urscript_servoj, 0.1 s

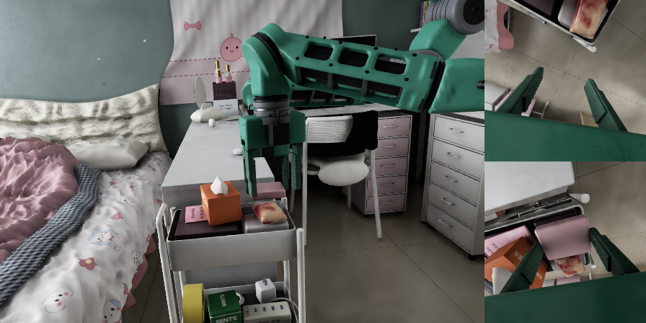R joints -4 -27 53 67 143 114 57, 410 -204 732, 1 0 -100, -100 0 -1, 83. L joints -30 -5 42 67 48 -131 -2, 420 -10 806, 0 0 -100, -98 -18 0, 76. Torso joints 280. Base. Camera 509 582 1033, -5 -96 -28, -100 7 -7
servoj([-0.0738, -0.4678, 0.9239, 1.1753, 2.4897, 1.9887, 0.9938]) # right
rq_move(51) # right
servoj([-0.5298, -0.0903, 0.7280, 1.1766, 0.8301, -2.2831, -0.0273]) # left
rq_move(69) # left
set_torso([0.280])
set_base([0.000, 0.000, 0.0000])

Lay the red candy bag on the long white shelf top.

servoj([-0.0530, -0.5141, 1.0454, 1.2174, 2.3774, 2.1792, 0.8646]) # right
rq_move(66) # right
servoj([-0.5565, -0.0557, 0.7101, 1.1447, 0.8124, -2.2563, -0.0181]) # left
set_base([0.000, 0.000, 0.0001])
